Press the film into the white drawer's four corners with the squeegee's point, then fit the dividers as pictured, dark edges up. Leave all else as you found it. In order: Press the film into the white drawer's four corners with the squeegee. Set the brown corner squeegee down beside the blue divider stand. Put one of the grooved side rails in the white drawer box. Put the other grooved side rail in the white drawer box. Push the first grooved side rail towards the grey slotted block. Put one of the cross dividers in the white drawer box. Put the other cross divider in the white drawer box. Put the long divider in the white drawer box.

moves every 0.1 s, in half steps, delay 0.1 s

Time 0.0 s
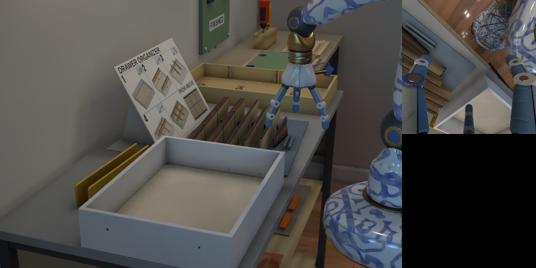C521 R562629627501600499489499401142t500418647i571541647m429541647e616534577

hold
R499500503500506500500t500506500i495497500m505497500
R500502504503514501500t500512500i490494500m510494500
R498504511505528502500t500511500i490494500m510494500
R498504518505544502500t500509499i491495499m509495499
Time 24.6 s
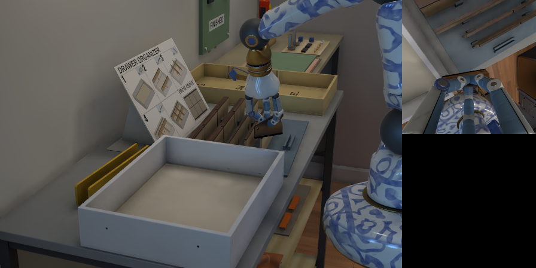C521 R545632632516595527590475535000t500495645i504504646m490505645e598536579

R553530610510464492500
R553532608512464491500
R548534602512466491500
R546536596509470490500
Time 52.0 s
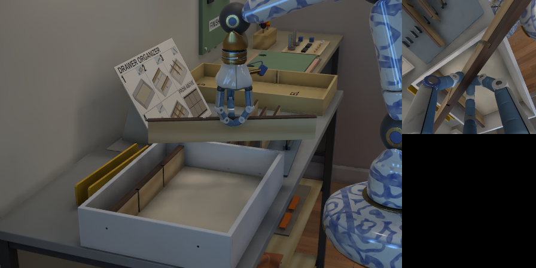C521 R520624600500600500522500402008t500482645i506507642m494507643e596537588

R504498413500438500500t500536474
R504498413497440499500
R505498415497440499500
R504500413498440501500
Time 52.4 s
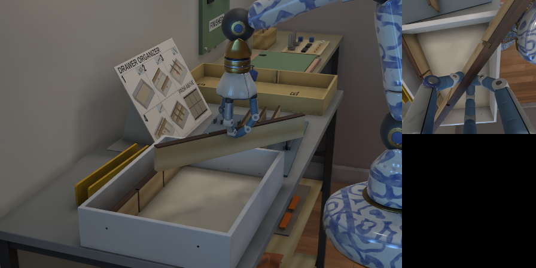C521 R521624582501600500563499422008t500482645i506507642m494507643e598536584

R504500413500440500500
R504502418500442500500
R504504430498450501500
R505506445498462501500t500533479i473481472m528480471
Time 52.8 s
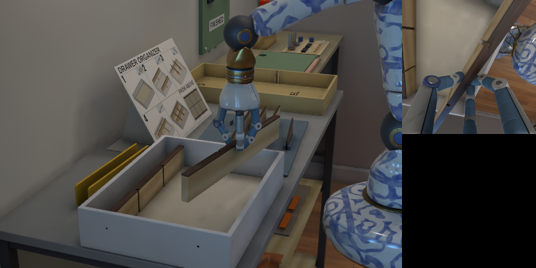C521 R522625565501600500589499455008t500482645i506507642m494507643e597536581

R502508465498476501500e489502506
R500508483498488501500
R500506496500496500500
R501504497
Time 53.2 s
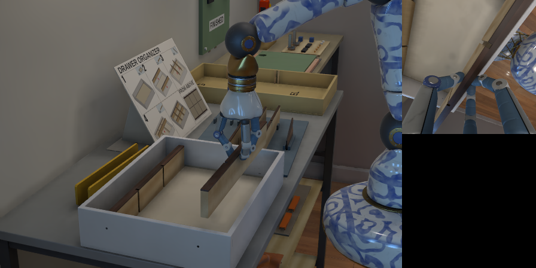C521 R523627560501600500594499466008t500482645i505508642m495508642e596537582

hold
hold
hold
R500502500
R500508500
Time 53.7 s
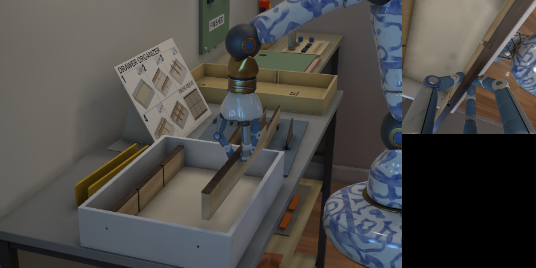C521 R523627560501600500594499466008t500482645i505508642m495508642e595537582

R500512500
R500516500
R500522500
R500530500
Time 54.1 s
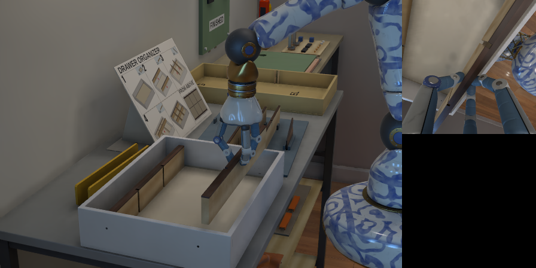C521 R523631560501600500594499466008t500482645i505508642m495508642e593537583

R500542500
R500554500
R500560500
R500558500
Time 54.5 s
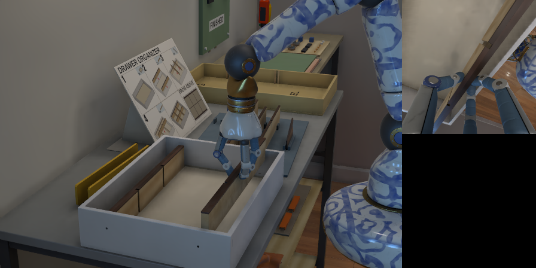C521 R523641560501600500594499466008t500482645i505508642m495508642e588539585

R500544500
R500530500
R502520499
R501510502
